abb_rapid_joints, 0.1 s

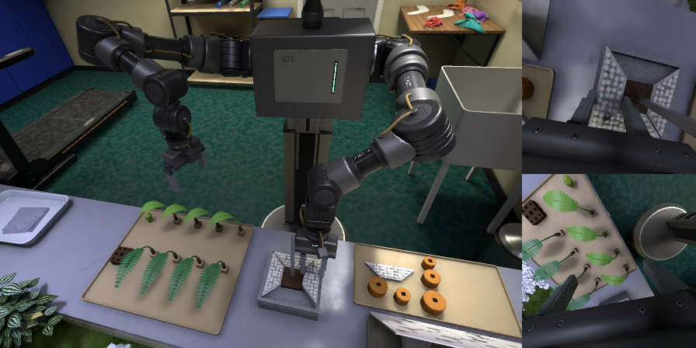R joints 123 50 -128 133 -68 7 -79, 397 -339 270, 0 0 -100, -92 40 0, 110. L joints 91 2 -124 88 -53 -16 -8, 561 48 93, 30 -3 -95, -8 -100 0, 44. Torso joints 776. Base. Camera 993 24 845, -73 -17 -66, -17 98 -7
T_ROB_R: MoveAbsJ [123.5,50.4,-128.3,133.2,-67.9,7.3,-79.5], vmax, fine, tool0;
T_ROB_R: g_MoveTo 110.0;
T_ROB_L: MoveAbsJ [90.7,1.9,-124.2,88.3,-53.1,-16.0,-8.2], vmax, fine, tool0;
T_ROB_L: g_MoveTo 43.7;
Set_torso [776.0];
Set_base [0.0,0.0,0.0];

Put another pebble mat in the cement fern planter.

T_ROB_R: MoveAbsJ [123.5,50.4,-128.3,133.2,-67.9,7.2,-79.5], vmax, fine, tool0;
T_ROB_L: MoveAbsJ [90.6,0.7,-124.5,87.6,-54.3,-16.0,-7.6], vmax, fine, tool0;
T_ROB_L: g_MoveTo 34.0;
Set_base [0.2,0.0,0.0];
